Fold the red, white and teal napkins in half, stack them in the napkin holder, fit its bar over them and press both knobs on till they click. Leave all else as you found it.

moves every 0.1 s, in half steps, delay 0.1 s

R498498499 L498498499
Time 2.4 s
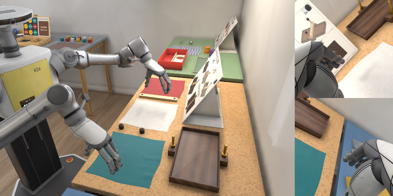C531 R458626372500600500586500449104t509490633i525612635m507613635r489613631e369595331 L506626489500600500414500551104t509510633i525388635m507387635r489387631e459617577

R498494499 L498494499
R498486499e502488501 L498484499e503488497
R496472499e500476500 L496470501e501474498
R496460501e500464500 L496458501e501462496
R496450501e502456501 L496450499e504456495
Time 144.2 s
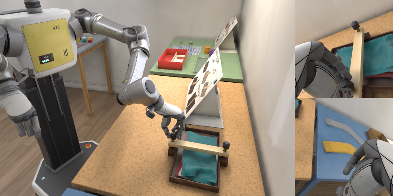C531 R405607380502600497568497427014t516530622i518572624m507547580r489543571e308534369 L520634408502600500402502478015t516466634i526436635m507435635r489441632e485561489

L499520504t502475491
Lt502475491
Lt502475490i497514494
Lt502475490
Lt502475490
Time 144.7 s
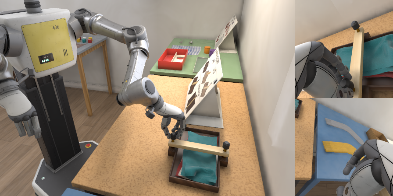C531 R405607380502600497568497427014t516530622i518572624m507547580r489543571e309534368 L520634408502600500402502478015t516466634i526436635m506435635r489441632e485562489

Lt502480494i498511496m500506498
L501508504t500493498i499504499m500502499
L501502504t500500501i500500501m500499500
L499500504t500501500i500499500r500499500
Lm500499500r500498500
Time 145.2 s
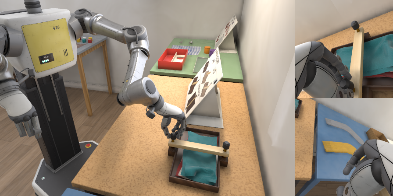C531 R405607380502600498568497427014t516530622i518572624m507547580r489543571e308534368 L520634408502600500402502478018t515469634i526435636m506434635r489441632e485562489

L498498506t500500499i500499499m500499500e497494495
L498494506t500502500i500497500m500497500r500496500
L499482504t499504500i500493500m500494500r500493500
L499468504i499493500r500491500
L496464505t500501500r500490500
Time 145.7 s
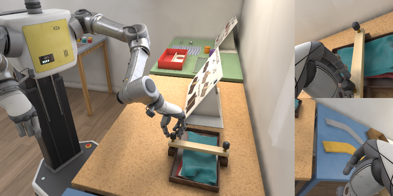C531 R405607380502600497568497427014t516530622i518572624m507547580r489543571e308534369 L520632408502600500402502478026t515472634i526430635m506429635r489435631e485560489

L496468505t500497501i499502501m500501501r500503500
L499480504t501495501m500504501r500505500
Lt501495500i500504500
Lt501494500i500506500m500506500r500505500
Lt501495500i500507500m500506500r500505500
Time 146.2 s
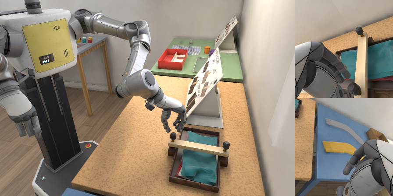C531 R405607380502600497568497427014t516530622i518572624m507547580r489543571e308534369 L520627408502600500402502478021t516468634i525431636m506431636r489435631e486556490

L499500504m500506500r500506500
Lt501496500i500507499m500506499r500506500
Lt501495500i500507500m500506500r500505500
Lt501495500i500506500m500506500
Lt501495500i500505500m500505500
